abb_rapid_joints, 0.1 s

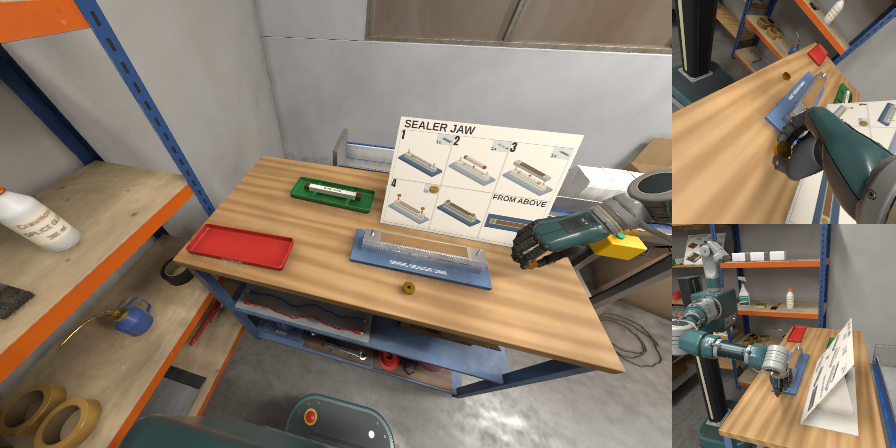R joints 100 67 -110 73 134 -86 -100, 494 -371 74, 0 0 -100, -17 99 0, 21, tips 14 30 124, 21 64 125, 4 66 125, -13 61 122, -28 63 109. Torso joints 603. Base. Camera 129 11 523, 65 14 -75, 21 -98 0
MoveAbsJ [99.8,67.0,-110.4,72.6,134.0,-85.6,-100.2], vmax, fine, tool0;
g_MoveTo 20.7;
Set_thumb [14.4,29.7,123.9];
Set_index [21.5,64.3,124.9];
Set_middle [3.7,66.4,124.8];
Set_ring [-12.8,60.6,121.9];
Set_little [-28.0,62.7,108.9];
Set_torso [603.3];
Set_base [0.0,0.0,0.0];

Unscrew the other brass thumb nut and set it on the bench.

MoveAbsJ [98.5,66.5,-114.8,72.0,135.9,-80.8,-103.2], vmax, fine, tool0;
g_MoveTo 6.1;
Set_thumb [15.3,43.9,119.8];
Set_index [20.7,57.2,122.5];
Set_middle [4.1,58.6,121.9];
Set_ring [-12.8,60.4,121.9];
Set_little [-27.9,62.6,108.9];
Set_torso [597.0];
